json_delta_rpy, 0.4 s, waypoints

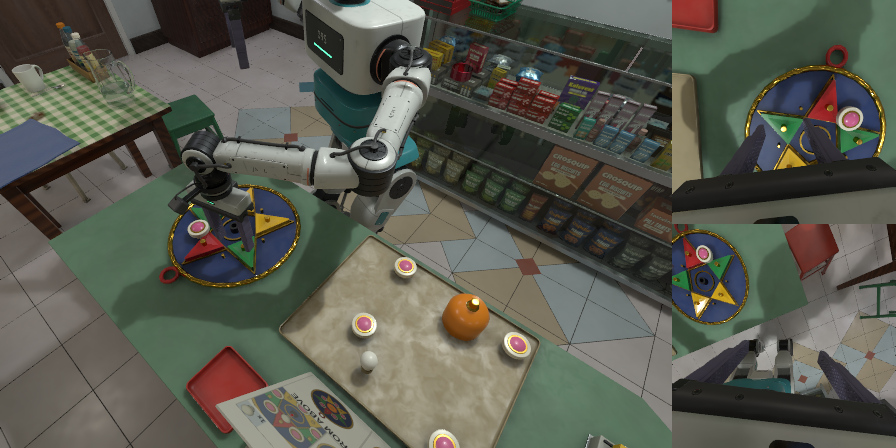R 332 -138 321, 0 0 -100, -17 -99 0, 128. L 538 276 87, 1 0 -100, 58 -81 1, 70. Base. Camera 568 815 731, -32 -55 -77, -87 49 1

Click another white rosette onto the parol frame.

{"right": {"position": {"x": -0.1, "y": 0.1, "z": 0.2}, "rotation": {"roll": -0.1, "pitch": -0.1, "yaw": 0.0}}, "left": {"position": {"x": -69.0, "y": 125.5, "z": -1.4}, "rotation": {"roll": 0.1, "pitch": 0.6, "yaw": -11.3}}}
